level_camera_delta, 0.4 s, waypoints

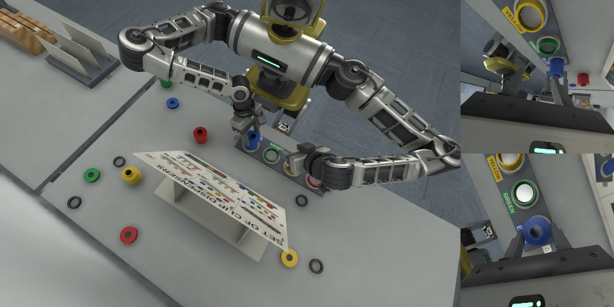R 106 677 369, 29 92 -27, -66 -1 -75, 51. L 219 608 285, -21 74 63, -95 0 -31, 55. Base. Camera 744, 4 91 41, 100 -4 0

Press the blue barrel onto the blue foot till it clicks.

R500502500501500501514 L500500500 B500500500
